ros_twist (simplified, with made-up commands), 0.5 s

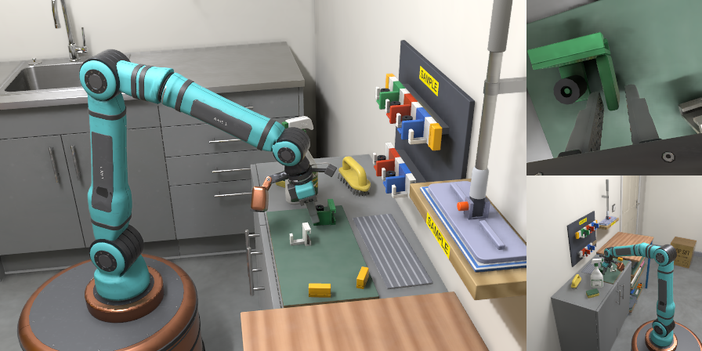R 663 -257 844, 26 -2 -97, -8 -100 0, 23. Base. Camera 385 -1684 1730, 9 88 -46, 99 -12 -5

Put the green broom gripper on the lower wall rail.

twist: {linear: {x: 0.002, y: 0.002, z: -0.001}, angular: {x: 0.00, y: 0.00, z: 0.00}}
gripper: {position: 0.000}
cmd_vel: {linear: {x: 0.000, y: 0.000}, angular: {z: 0.000}}
